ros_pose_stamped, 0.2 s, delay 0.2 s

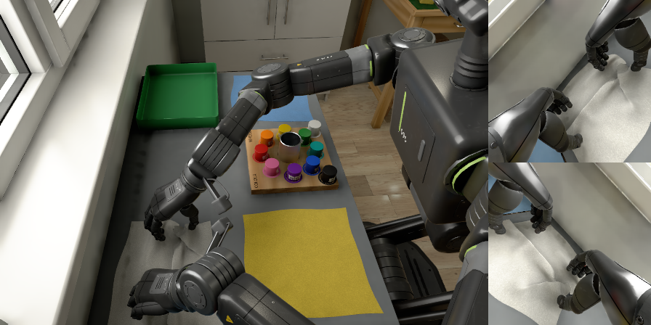R 616 106 35, 1 0 -100, 95 31 1, 52, tips 15 13 124, 21 80 125, 4 80 126, -13 81 122, -27 83 109. L 612 261 36, 1 0 -100, -96 27 -1, 56, tips 15 -11 124, 21 -83 125, 4 -82 125, -12 -82 122, -27 -85 109. Base. Camera 476 502 687, -1 -67 -74, -100 1 0
right_pose: {position: {x: 0.6161, y: 0.1061, z: 0.0352}, orientation: {x: 0.587, y: 0.810, z: 0.004, w: 0.002}}
right_gripper: {position: 0.0519}
right_thumb: {thumb_x: 0.0151, thumb_y: 0.0134, thumb_z: 0.1244}
right_index: {index_x: 0.0213, index_y: 0.0805, index_z: 0.1255}
right_middle: {middle_x: 0.0036, middle_y: 0.0801, middle_z: 0.1257}
right_ring: {ring_x: -0.0126, ring_y: 0.0806, ring_z: 0.1216}
right_little: {little_x: -0.0271, little_y: 0.0831, little_z: 0.1094}
left_pose: {position: {x: 0.6119, y: 0.2614, z: 0.0356}, orientation: {x: -0.602, y: 0.798, z: -0.003, w: 0.003}}
left_gripper: {position: 0.0563}
left_thumb: {thumb_x: 0.0152, thumb_y: -0.0111, thumb_z: 0.1241}
left_index: {index_x: 0.0208, index_y: -0.0826, index_z: 0.1253}
left_middle: {middle_x: 0.0040, middle_y: -0.0822, middle_z: 0.1254}
left_ring: {ring_x: -0.0124, ring_y: -0.0824, ring_z: 0.1219}
left_little: {little_x: -0.0274, little_y: -0.0847, little_z: 0.1093}
base: {forward: 0.0000, left: 0.0000, turn_left: 0.000}

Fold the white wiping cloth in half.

right_pose: {position: {x: 0.6159, y: 0.1057, z: 0.0192}, orientation: {x: 0.587, y: 0.809, z: 0.004, w: 0.002}}
right_gripper: {position: 0.0521}
right_thumb: {thumb_x: 0.0153, thumb_y: 0.0137, thumb_z: 0.1243}
right_index: {index_x: 0.0216, index_y: 0.0813, index_z: 0.1258}
right_middle: {middle_x: 0.0036, middle_y: 0.0803, middle_z: 0.1258}
right_ring: {ring_x: -0.0127, ring_y: 0.0808, ring_z: 0.1217}
right_little: {little_x: -0.0270, little_y: 0.0833, little_z: 0.1094}
left_pose: {position: {x: 0.6113, y: 0.2613, z: 0.0182}, orientation: {x: -0.602, y: 0.798, z: -0.002, w: 0.003}}
left_gripper: {position: 0.0564}
left_thumb: {thumb_x: 0.0145, thumb_y: -0.0107, thumb_z: 0.1241}
left_index: {index_x: 0.0214, index_y: -0.0833, index_z: 0.1252}
left_middle: {middle_x: 0.0041, middle_y: -0.0822, middle_z: 0.1253}
left_ring: {ring_x: -0.0121, ring_y: -0.0818, ring_z: 0.1215}
left_little: {little_x: -0.0271, little_y: -0.0849, little_z: 0.1091}
